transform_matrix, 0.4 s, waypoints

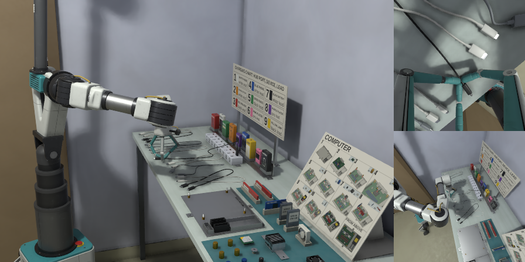R 467 -216 -22, 0 0 -100, -99 12 0, 2, tips 0 -4 166, 9 6 167, -7 3 166. Base. Camera -619 -1906 796, 57 76 -31, 80 -60 1
matrix: -0.116 -0.993 0.001 0.467 -0.993 0.116 0.004 -0.216 -0.004 0.000 -1.000 -0.022; gripper: 0.002; thumb: 0.000 -0.004 0.166; index: 0.009 0.006 0.167; middle: -0.007 0.003 0.166
base: 0.000 0.000 0.000

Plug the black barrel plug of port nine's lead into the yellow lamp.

matrix: -0.115 -0.993 0.001 0.467 -0.993 0.115 0.004 -0.215 -0.004 0.000 -1.000 0.017; gripper: 0.000; thumb: 0.000 -0.002 0.165; index: 0.005 0.002 0.165; middle: -0.005 0.002 0.165
